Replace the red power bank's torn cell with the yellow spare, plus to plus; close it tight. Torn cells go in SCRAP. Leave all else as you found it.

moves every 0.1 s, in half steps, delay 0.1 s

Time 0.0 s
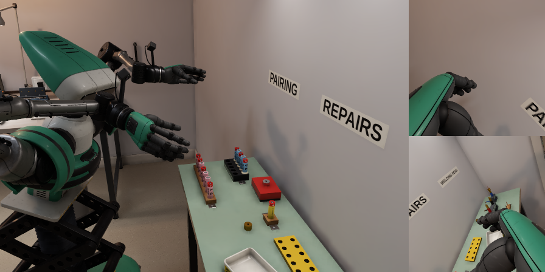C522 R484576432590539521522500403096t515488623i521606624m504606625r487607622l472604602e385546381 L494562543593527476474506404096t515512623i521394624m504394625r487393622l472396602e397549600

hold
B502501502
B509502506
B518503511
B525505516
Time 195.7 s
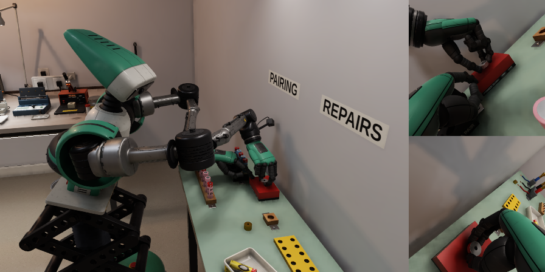C522 R550639485501600500551500414017t514530624i524560625m506563625r490542556l478541551e494585434 L527647498539592495409539511000t533422594i528390621m505460565r490462558l478463554e481592587

hold
R500500500499494502500t501504499i499497499m500497499
R501498498499486502500t500501500i500499500m500499500e496490488
R501498498500472500500t500499500i500501500m500501500
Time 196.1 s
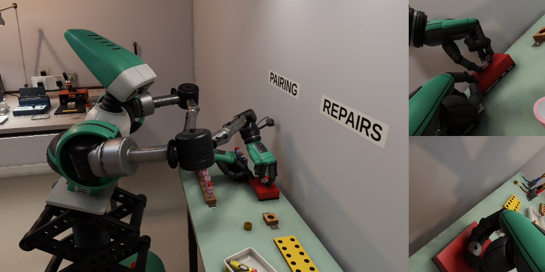C522 R550639485500600500553500415017t515530624i524560625m506563625r490543556l478541551e494585433 L527647498539592495409539511000t533422594i529390621m505460565r490462558l478463554e481592587

R500498500500456500500t500499500i500501500m500502500
R502500501499432502500t499498500i500502500m500502500
R503500499499410502500t499497500i500503500m500503500e477492421
R501500498501398503500t500495500i500507500m500504500r500498502l500499501
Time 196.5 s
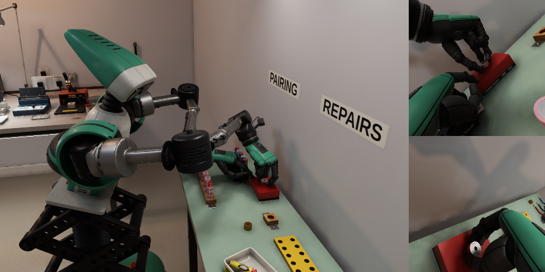C522 R550639485500600500578500438021t515528624i525561625m506565625r490543556l478541551e492583425 L527647498539592495409539511000t533422594i529390621m505460565r490462558l478463554e481592587

R501500498501396503500t500496500r500499504l500499503
R500502500501396503500t500498500i499505500r500498507l501497504e464512424
R500502500501396503500t500501500l501499506
R498502499501400503500r500500504l500500504
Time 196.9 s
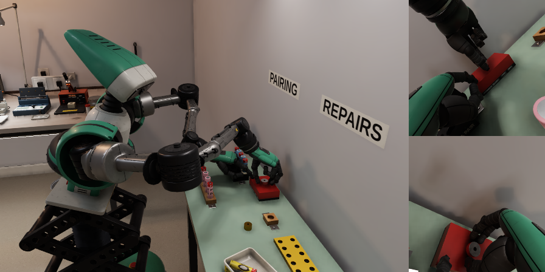C522 R550639485499600499600501510030t515523624i524568625m506569626r490541560l478540554e485584407 L527647498539592495409539511000t533422594i529390621m505460565r490462558l478463554e481592587

R500502500504406502500r500500502l500500502
R500502500503408503500r500500502l500500502
R500500500501410503500e507524505
R500500500501406503500m501501500r500500502l500500502
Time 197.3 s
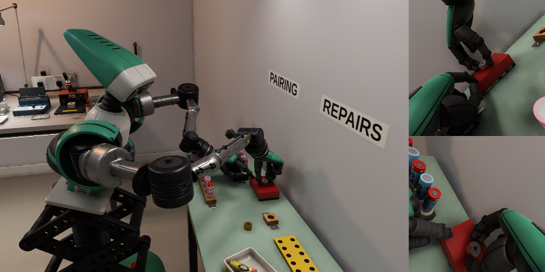C522 R550638485500600499568500573030t515524624i524569625m506569625r490541564l479539558e481590401 L527647498539592495409539511000t533422594i529390621m505460565r490462558l478463554e481592587

R501500498501400503500r500499501
R501498498502396501500
R498498499502394501500e539512583
R497498501502414501500
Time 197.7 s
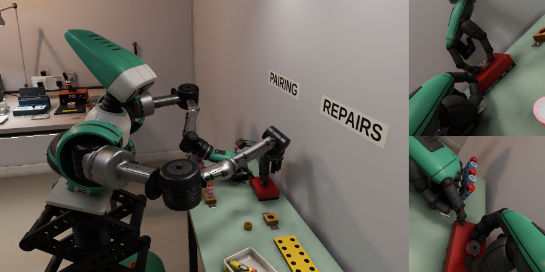C522 R550638484500600500503500600030t515524624i524569625m507570625r490540566l478539560e487596410 L527647498539592495409539511000t533422594i529390621m505460565r490462558l478463554e481592587

R497498501502456501500
hold
Li499507503
hold
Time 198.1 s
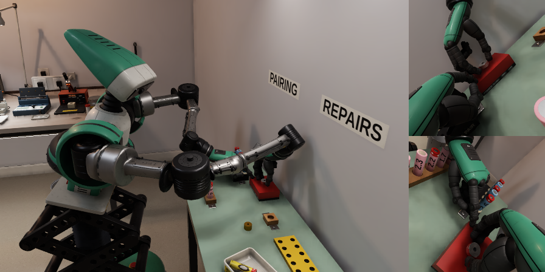C522 R549638485500600501464499593030t515524624i524569625m507570625r490540566l478539560e491596420 L527647498539592495409539511000t533422594i529390621m505460565r490462558l478463554e481592587

Rt500505500i500496500m500494500
R502502501 Li500507502
R503502499498502499500i500496500m500494500 Li500506502
Rt500499500i500496500m500494500
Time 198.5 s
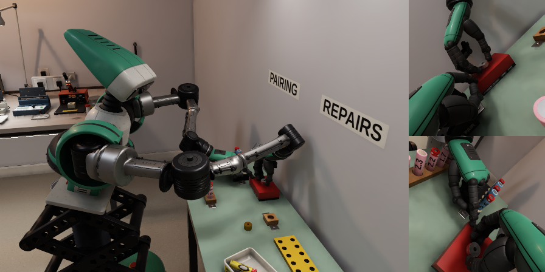C522 R550638485500600501464499593024t515527624i524566625m507565626r490540566l478539560e491596420 L527647498539592495409539511000t533422594i529390622m505460565r490462558l478463554e481592587

R500500500500502500500i500496500m500494500 Li500507502
R500500500500504500500i500496500m500499499
R501500498500506500500i500496500
R501500498500510500500i500496500
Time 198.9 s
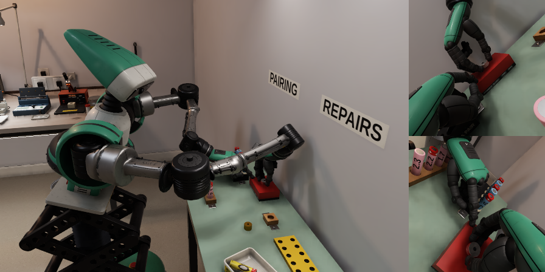C522 R550638485500600500466500594021t515526624i524562625m507562626r490540566l478539560e491596420 L527647498539592495409539511000t533422594i529390621m505460565r490462558l478463554e481592587

R502500501500532500500t500503499i500499499m499497499
R502502501498568499500t501509498i499497498m499494498r500501499l501500499e472492436
R503504499498594499500t501514497i499495498m499492498r500500497l501500497
R503502499501600498500t501514496i499494498m500492497 Li499507502
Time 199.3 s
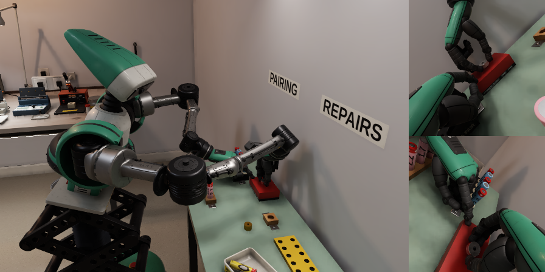C522 R550639485500600499493501600019t515527624i524561625m506562625r490540566l479539560e488596412 L527647498539592495409539511000t533422594i529390621m505460565r490462558l478463554e481592587

R502502501502598496500t501512497r500500497e471470451
R502504501501594498500r500500497l501500497
R503504499501592498500 Li499508503
R503504499501590498500t503512497r500500497
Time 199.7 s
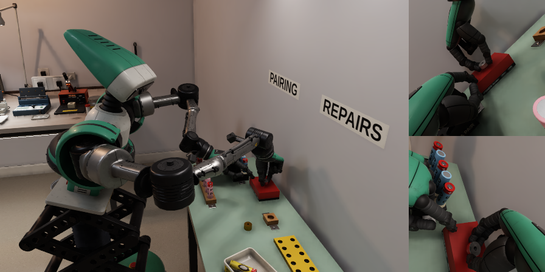C522 R550638485500600500561500580017t514529624i524559624m507562625r491540562l479539556e482590401 L527647498539592495409539511000t533422594i529390621m505460565r490462558l478463554e481592587

R503502499501592498500i499496499r500500497l500500498e511488520
R503502499501588498500
R504500500499578497500
R503500499498566499500t507512497m499491497r499501498l500501499
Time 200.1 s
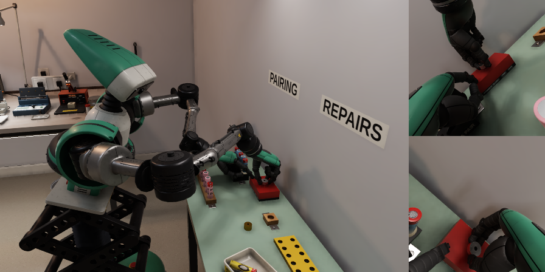C522 R550639485500600501597500526016t511529624i524559624m507562625r491540559l479539553e483586404 L527647498539592495409539511000t533422594i529390621m505460565r490462558l478463554e481592587

R502500501500554500500
R501498503500546500500e516488535
R500498504500538500500t509513497i498494498m500495498r500502499l500501499
R502500505500526500500
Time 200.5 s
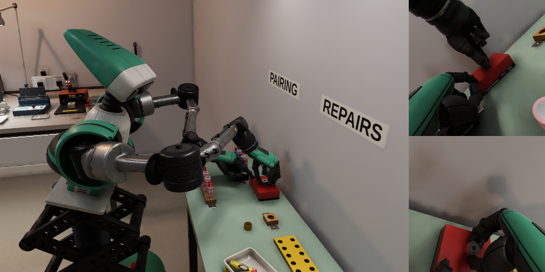C522 R550639484500600500599500484015t510529623i524560625m506558624r490540557l479540552e487585411 L527647498539592495409539511000t533422594i528390621m505460565r490462558l478463554e481592587

R502500505500512500500t511513497i498493498m500497498l500501499
hold
Rt512512497m500499499r499501499
Ri498491497
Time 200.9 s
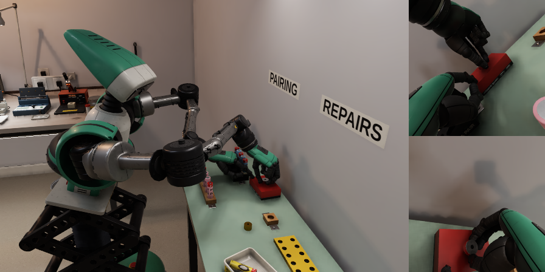C522 R550639485501600500596499472013t511531623i524561625m506556623r490542556l478541551e488584414 L527647498539592495409539511000t533422594i528390621m505460565r490462558l478463554e481592587

R500502506501498503500t505506499i499495499
R501502507501492503500t499500500i500499500r501499500 Li501508502
R503502508501480503500t500499500i500501500m500501500
R503502508499464502500t501498500i500502500m500502500
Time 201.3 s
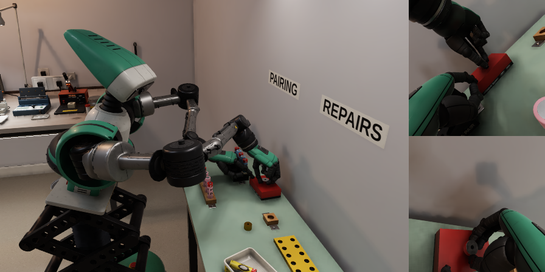C522 R551639485501600500597499476014t510530624i523562626m506556623r490542556l478542551e488584414 L527647498539592495409539511000t533422594i529390621m505460565r490462558l478463554e481592587

R500500506499444502500t501498500i500502500m500503500
R498500504500422504500t501497500i500502500m500503500e475508451
R497502501501430503500t502495500i500505499m500509501r500499504l500499503 Li499508503
R497502501502464501500t503497501i500505499m500511502
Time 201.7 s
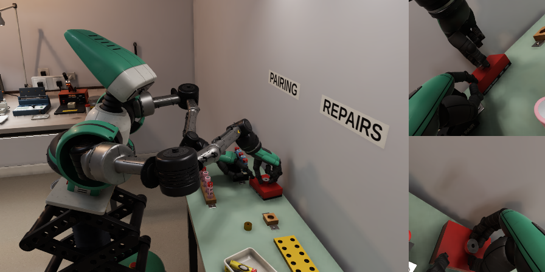C522 R551639486500600499598500521021t511527624i524566626m506560623r491542556l478541551e485586407 L527647498539592495409539511000t533422594i529390621m505460565r490462558l478463554e481592587

Rt503498501m500512502r499499507l501498504
R502500501m500506501l501499504
R503500499500500500500i500499500m500500501r500500504l500500503
Rt501500500m500498500r500500502l500500503
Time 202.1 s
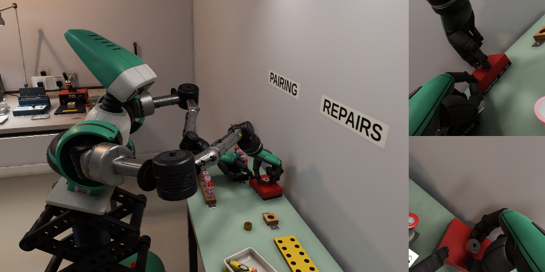C522 R551639486500600500595500530032t514524624i524571625m506572625r490540563l479539556e483587404 L527647498539592495409539511000t533422594i529390621m505460565r490462558l478463554e481592587

R500500500r500500502
R500486500t501497500i500502501m500502500r500500502 L497492501
R500460500i500503500l500500501 L497466501i499509503
R500454500m500502500 L500458500i499507502
